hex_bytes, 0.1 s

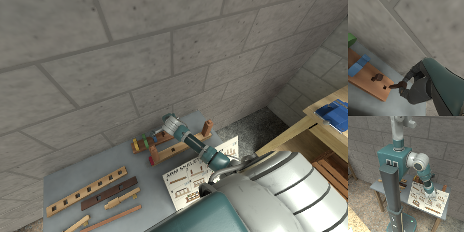R -26 743 422, 19 98 8, -40 0 92, 2, tips 16 36 124, 17 61 125, 7 45 63, -10 43 56, -22 42 51. Base. Head -27 56. Camera 866, 0 83 56, 100 0 0

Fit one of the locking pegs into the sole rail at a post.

7DE7927E081E80088AFFF800800800800800800800800800800800800800800800800800800800800
